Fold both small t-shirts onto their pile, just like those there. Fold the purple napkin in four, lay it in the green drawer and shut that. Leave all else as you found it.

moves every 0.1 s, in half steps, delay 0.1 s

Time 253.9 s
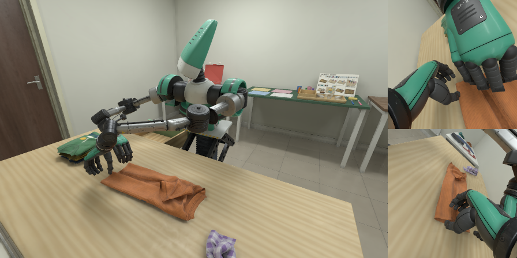C523 R420611432510599493580488442039t515520624i521574626m504574625r488574621l472577609e392575530 L406611406506600498594494466039t515480624i521426625m504426625r487425622l472424610e504559423

R500500500l500499500 Lt500499500
R501508502 L499506503500502500500t501500500
R501514502i500499500m500499500r500499500 L499512503r500501500
R503518501 L499518503499504498500t501496500i499502500m500501500
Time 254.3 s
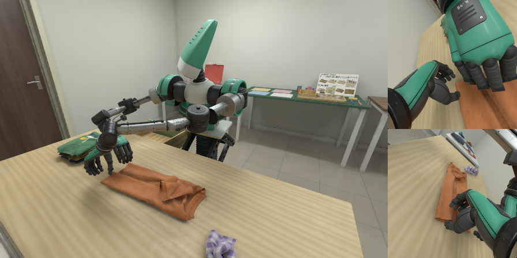C523 R420612432510599493580488441039t515520624i521574626m504574625r488574621l472576609e392575530 L406612407506600498593494465039t515480624i521426625m504426625r487425622l472424610e503559423

R502520499i500498500r500498500l500499500 L499522503499506498500t500499500m500502500r500502500l500501500
R500524500t500501500m500499500r500499500 L497522502499506498500t500496500i500502500
R501524502 L498522501499504498500t499501500
R501524502 L501524502
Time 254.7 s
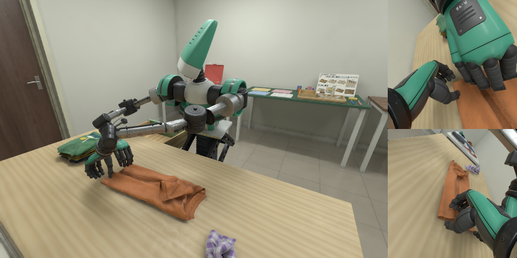C523 R420617432510599493580488442037t515520624i521572626m504573625r488573621l472575609e393577530 L405616407507600497592493461034t515477624i521428625m504428625r487427622l472425610e500561427

R500522500 L500522500i500499500
R502518499 L500518500
R502514499 L500514500
R500508500 L500508500
